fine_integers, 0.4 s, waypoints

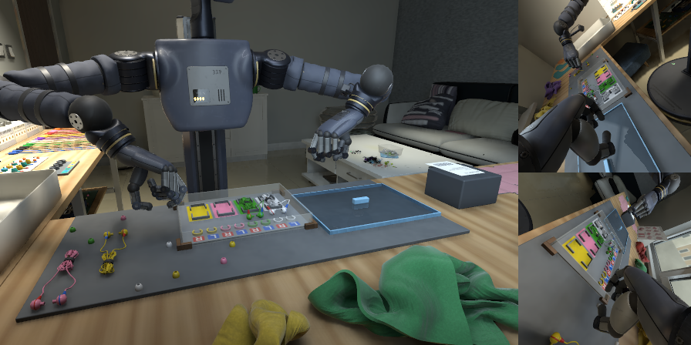R 503 -170 63, 34 -1 -94, 3 100 0, 15, tips 18 26 107, 17 68 108, 6 44 74, -10 40 66, -21 39 59. L 441 238 105, 0 0 -100, -2 100 0, 11, tips 17 -28 107, 17 -65 108, 7 -44 74, -10 -40 66, -21 -39 59. Base. Camera 1110 -147 324, -91 28 -30, 30 96 -2
50342,-17011,6335,356,27974,-61,1452,1768,2609,10665,1734,6770,10791,646,4351,7378,-975,4019,6620,-2106,3911,5927,44059,23850,10476,280,-31381,33,1093,1737,-2839,10668,1749,-6499,10763,654,-4366,7372,-1001,-3984,6619,-2144,-3867,5943,0,0,0

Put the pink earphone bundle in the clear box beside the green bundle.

56092,-32910,6465,447,27968,-96,1459,1761,2644,10665,1735,6775,10786,646,4368,7350,-978,4025,6616,-2081,3903,5934,44055,23850,10492,277,-31381,19,1073,1738,-2819,10678,1748,-6469,10751,651,-4380,7354,-1005,-3976,6621,-2095,-3873,5872,13,0,1
